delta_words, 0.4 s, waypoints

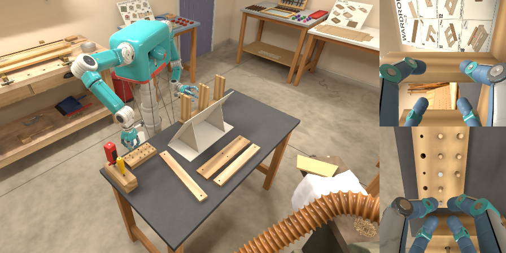R -305 911 902, 0 100 1, 2 1 -100, 20, tips 0 -17 123, 16 0 123, 0 16 123, -16 0 123. L 46 921 1412, 74 -1 -67, -47 71 -53, 57, tips 0 35 123, 34 0 123, 0 -35 123, -35 0 123. Base. Camera 1033, 0 65 76, 100 -1 0

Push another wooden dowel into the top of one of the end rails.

R left 5 down 9 tipaway 0 open 1t500500500i500500500m500501500r500500500 L right 0 tipaway 0 close 1t500500500i501500500m500500500r500500500 B500500500
